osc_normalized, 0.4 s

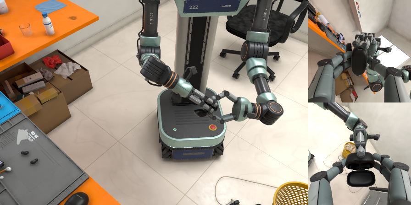R 525 -69 149, 24 81 -54, 81 14 57, 60, tips 0 -39 145, 12 38 146, -12 39 147. L 531 -54 145, 0 -97 24, -58 20 79, 31, tips 0 23 145, 12 -24 147, -12 -25 147. Camera 1180 -288 885, -68 3 -74, 5 100 -1

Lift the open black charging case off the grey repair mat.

[0.000, 0.000, 0.000, 0.000, 0.000, 0.000, -0.07, 0.000, -0.127, 0.018, 0.000, 0.106, 0.011, 0.000, 0.116, 0.014, 0.000, 0.000, 0.000, 0.000, 0.000, 0.000, 0.78, 0.000, -0.058, -0.028, 0.000, 0.055, -0.020, 0.000, 0.061, -0.020]
